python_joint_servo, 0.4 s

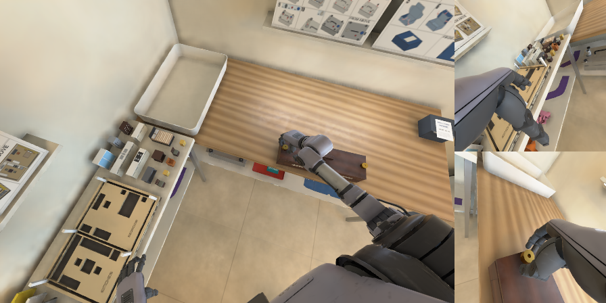R joints -19 33 96 26 -40 9, 376 -466 893, -1 -2 -100, 100 -5 -1, 35, tips 15 22 124, 23 72 126, 5 72 125, -11 40 66, -27 37 59. L joints -52 0 139 0 -43 0, 224 271 1000, 12 0 -99, -99 0 -12, 96, tips 15 12 123, 26 -105 124, 5 -106 125, -16 -106 122, -40 -102 103. Torso joints 642. Base. Head -31 68. Camera 209 -30 1731, 33 -20 -92, -52 -85 0
right.servo_j([-0.335, 0.581, 1.675, 0.448, -0.696, 0.164])
right.gripper.move(0.035)
right.move_thumb(0.015, 0.022, 0.124)
right.move_index(0.023, 0.072, 0.126)
right.move_middle(0.005, 0.072, 0.125)
right.move_ring(-0.011, 0.040, 0.066)
right.move_little(-0.027, 0.037, 0.059)
left.servo_j([-0.901, 0.006, 2.419, 0.002, -0.748, 0.003])
left.gripper.move(0.096)
left.move_thumb(0.015, 0.012, 0.123)
left.move_index(0.026, -0.105, 0.124)
left.move_middle(0.005, -0.106, 0.125)
left.move_ring(-0.016, -0.106, 0.122)
left.move_little(-0.040, -0.102, 0.103)
torso.move(0.642)
base.move(0.000, 0.000, 0.000)
head.move(-0.548, 1.179)

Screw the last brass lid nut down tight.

right.servo_j([-0.187, 0.750, 1.513, 1.290, -0.917, -0.976])
right.move_index(0.022, 0.072, 0.126)
left.servo_j([-0.900, 0.008, 2.418, -0.001, -0.748, 0.006])
head.move(-0.545, 1.179)
